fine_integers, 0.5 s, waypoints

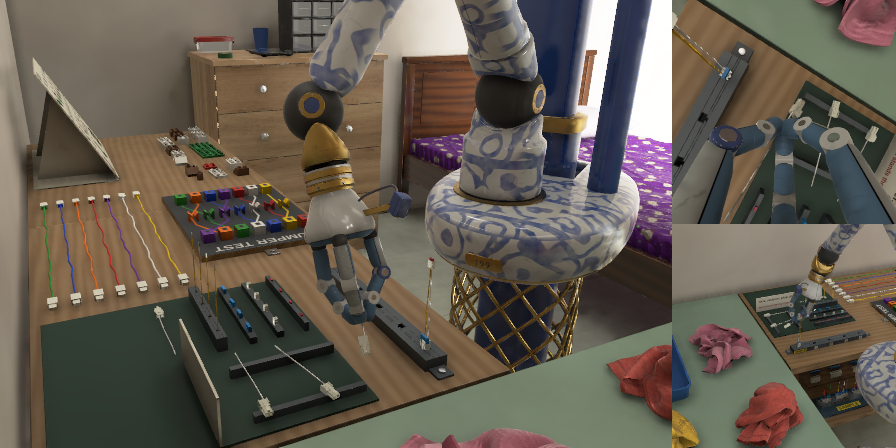R 513 -21 70, 19 39 -90, 86 -51 -4, 0, tips 0 -9 147, 4 2 145, -6 4 146. Camera 1073 298 430, -79 -50 -36, -54 84 1
51306,-2123,7036,-24699,-13967,-5372,0,0,-870,14652,419,177,14520,-584,383,14627

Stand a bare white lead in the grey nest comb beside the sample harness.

48309,-1624,7873,-27264,-8451,106,0,0,-579,14532,361,121,14491,-377,-16,14425
